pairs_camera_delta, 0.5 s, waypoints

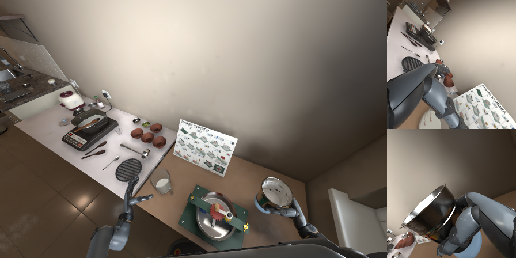R 351 309 587, -79 -20 57, 57 -58 59, 91, tips 16 -11 122, 29 101 125, 6 92 126, -17 95 121. L -265 304 691, 68 -50 54, 73 48 -49, 96, tips 17 26 116, 30 -119 116, 6 -120 117, -19 -119 114. Base. Head -4 46. Camera 894, 0 -69 -72

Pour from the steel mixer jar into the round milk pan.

R: position x=-70 y=+51 z=-63 rotation rx=+2.2 ry=-13.2 rz=-10.6 grip=-15 thumb thumb_x=+2 thumb_y=+12 thumb_z=+2 index index_x=+0 index_y=-14 index_z=+3 middle middle_x=-2 middle_y=-9 middle_z=-1 ring ring_x=+0 ring_y=+0 ring_z=+0 | L: position x=-1 y=+0 z=+1 rotation rx=-0.2 ry=+0.1 rz=+0.4 thumb thumb_x=+0 thumb_y=+0 thumb_z=+0 index index_x=+0 index_y=+1 index_z=+1 middle middle_x=+0 middle_y=+0 middle_z=+0 ring ring_x=+0 ring_y=+1 ring_z=+0 | base forward=+0 left=+0 turn_left=+0.0
